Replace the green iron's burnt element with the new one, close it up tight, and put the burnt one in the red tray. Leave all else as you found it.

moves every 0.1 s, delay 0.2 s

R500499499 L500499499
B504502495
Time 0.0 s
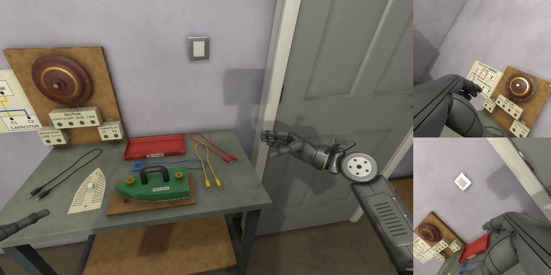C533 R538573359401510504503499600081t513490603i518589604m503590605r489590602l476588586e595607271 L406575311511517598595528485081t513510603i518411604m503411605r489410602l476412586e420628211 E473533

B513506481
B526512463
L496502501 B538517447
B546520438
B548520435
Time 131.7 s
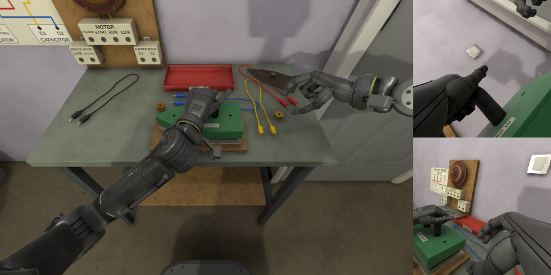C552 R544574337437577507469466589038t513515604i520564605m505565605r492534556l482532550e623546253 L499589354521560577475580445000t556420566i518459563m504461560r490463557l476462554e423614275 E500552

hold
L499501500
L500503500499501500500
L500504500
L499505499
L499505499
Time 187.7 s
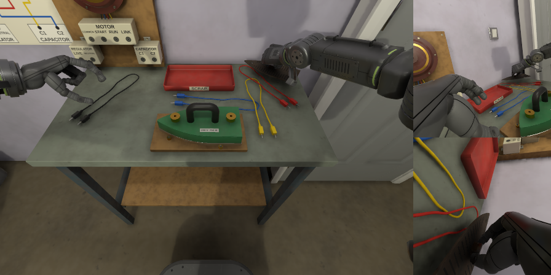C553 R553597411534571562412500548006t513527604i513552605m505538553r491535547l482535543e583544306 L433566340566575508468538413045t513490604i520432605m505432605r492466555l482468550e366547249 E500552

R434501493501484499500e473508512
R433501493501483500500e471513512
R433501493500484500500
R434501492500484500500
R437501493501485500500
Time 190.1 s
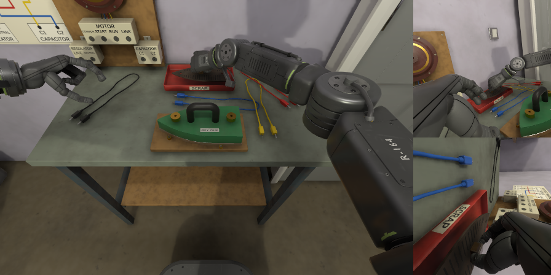C553 R491599407500569572400501499006t513527604i513552605m505538553r491535547l482535543e553557314 L433566340566575508468538413045t513490604i520432605m505432605r492466555l482468550e367547249 E500552

R501502498500500499500
R501507499
R500512499
R501515499e493507499
R501515499
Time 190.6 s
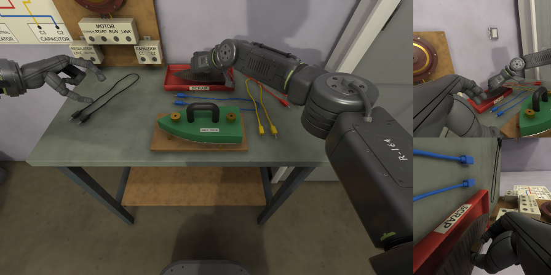C553 R491600407500569572400501499006t513527604i513552605m505538553r491535547l482535543e552557314 L433566340566575508468538413045t513490604i520432605m505432605r492466555l482468550e367547249 E500552

R501513498
R501510498
hold
hold
hold
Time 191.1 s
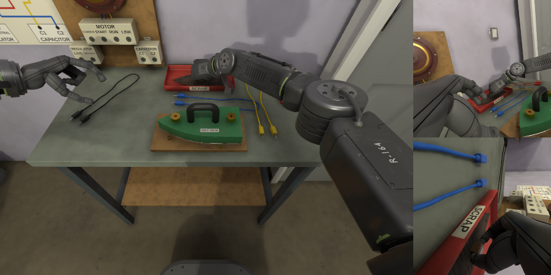C553 R491606407501569572400502499006t513527604i513552605m505538553r491535547l482535543e550560314 L433566340566575508468538413045t513490604i520432605m505432605r492466555l482468550e367547249 E500552

Rt500509497i501489496
Rt500503499i500496499
Rt500499500i500501500
Rt500499500i500502500
Rt500499500i500502500
Rt500498500i500502500
Rt500494500i500505500m500500501r500500501l500500501
Rt500489500i500511500m500499505r500498503l501498502
Rt500488500i500512500m500500505r500499505l500499504
Rm500500505r500499503l500499503
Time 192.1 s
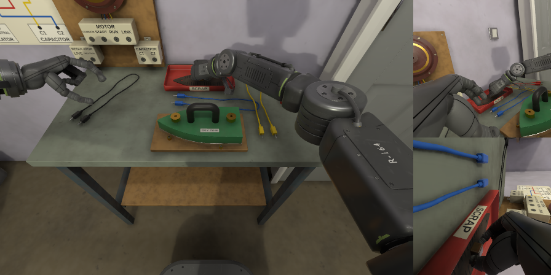C553 R491607407501569572400502499011t513523604i513556605m505538553r491535547l482535543e550561314 L433566340566575508468538413045t513490604i520432605m505432605r492466555l482468550e367547249 E500552

Rm500500505r500500502
Rr500500502l500500503
hold
Rm500500501r500500502
Rr500500502
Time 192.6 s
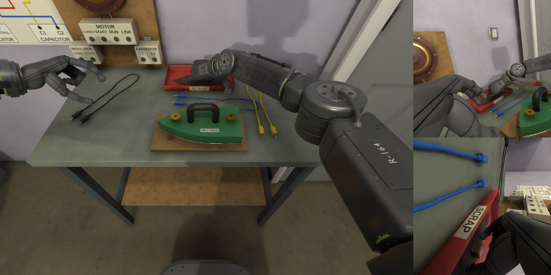C553 R491607407501569572400502499029t513511604i513568605m505537561r491534552l482533547e550561314 L433566340566575508468538413045t513490604i520432605m505432605r492466555l482468550e367547249 E500552

Rm500500501l501500501
Rr500500502
R501498498
R501496498
R501489498
R501480498
R505470494499501501500
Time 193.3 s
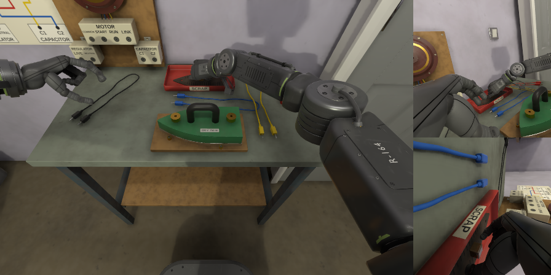C553 R491606407501569572400502499029t513511604i513568605m505537563r491534555l482533550e551560314 L433566340566575508468538413045t513490604i520432605m505432605r492466555l482468550e367547249 E500552

R510462489498502503500
R520458480494505507500
R528458471490508511500e552465491
R536461464487509514500e558465486
R539463460486510515500e559467480
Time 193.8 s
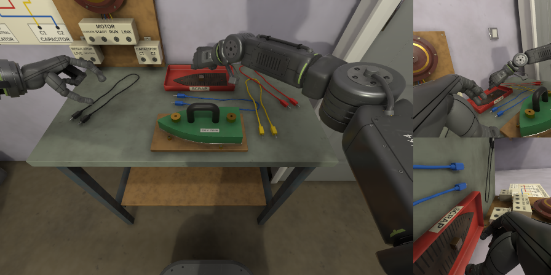C553 R494593403500572570400497503029t513511604i513568605m505537563r491534556l482533550e559552314 L433566340566575508468538413045t513490604i520432605m505432605r492466555l482468550e367547248 E500552

R540464459486510516500e557473476
R539465459486510515500e553476472
R538467460486509515500e548481471
R535470463487508514500
R532473467488507512500
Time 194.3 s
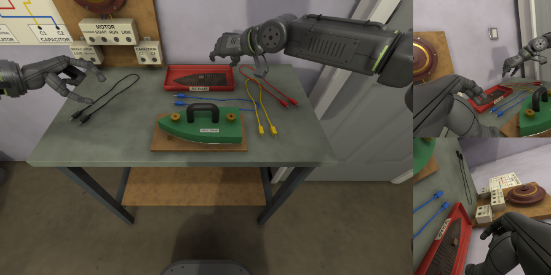C553 R509578387492583556404478519029t513511604i513568605m505537563r491534556l482533550e583538306 L433566340566575508468538413045t513490604i520432605m505432605r492466555l482468550e366547249 E500552

R528476472489507510500
R523480477491506509500
R518484481493504507500
R511490488
R505495493498501502500
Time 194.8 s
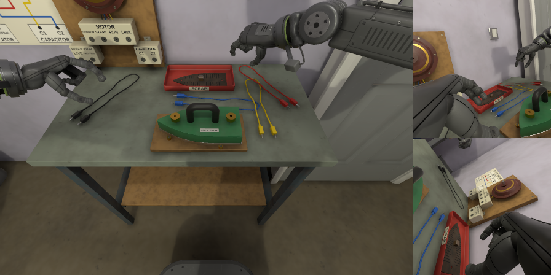C553 R522567374483588544412466534029t513511604i513568605m505537563r491534556l482533550e600533293 L433566340566575508468538413045t513490604i520432605m505432605r492466555l482468550e366547249 E500552

hold
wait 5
R500500500
hold
hold
R501499499
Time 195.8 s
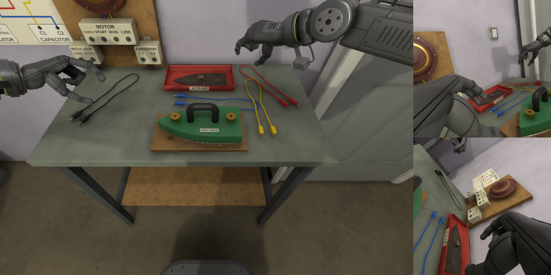C553 R523566372482589542413466535029t513511604i513568605m505537563r491534556l482533550e601533291 L433566340566575508468538413045t513490604i520432605m505432605r492466555l482468550e366547249 E500552

hold
hold
hold
hold
hold
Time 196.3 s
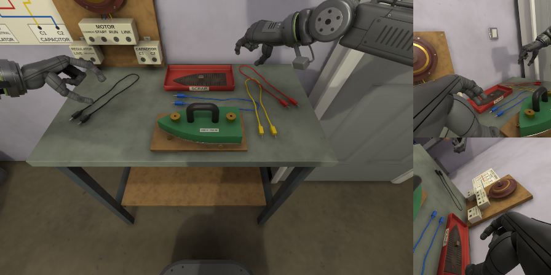C553 R523566372482589542413466535029t513511604i513568605m505537563r491534556l482533550e601533291 L433566340566575508468538413045t513490604i520432605m505432605r492466555l482468550e366547249 E500552

hold
hold
hold
hold
hold
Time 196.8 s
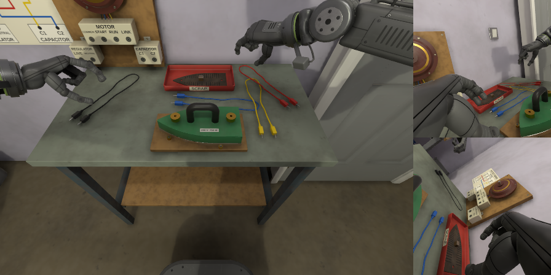C553 R523566372482589542413466535029t513511604i513568605m505537563r491534556l482533550e601533291 L433566340566575508468538413045t513490604i520432605m505432605r492466555l482468550e366547249 E500552

done
